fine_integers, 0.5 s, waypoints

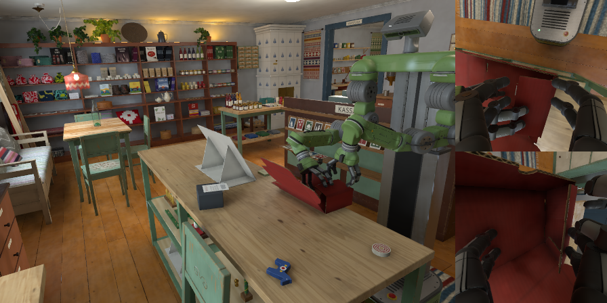R 532 -44 58, 2 65 -76, 2 76 65, 115, tips 19 -64 147, 18 68 146, -18 68 146, -18 -64 147. L 465 19 116, -8 -24 -97, -17 96 -23, 67, tips 18 40 142, 18 -42 143, -18 -43 143, -18 43 143. Base. Camera 1427 818 607, -44 -85 -29, -88 47 -5
53159,-4412,5801,311,29388,10824,11513,1857,-6362,14709,1842,6751,14598,-1842,6774,14646,-1842,-6355,14721,46476,1913,11563,2451,-30061,3594,6673,1838,4036,14240,1842,-4238,14320,-1842,-4269,14323,-1842,4286,14336,0,0,0

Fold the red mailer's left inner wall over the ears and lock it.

53006,-4238,4735,305,29342,11072,11782,1771,-7218,14525,1842,6222,14775,-1842,6116,14771,-1842,-7302,14422,50718,9525,11014,8800,-26354,7378,8188,1838,4845,14662,1842,-4833,14645,-1842,-4930,14679,-1842,4937,14676,7,-5,-7
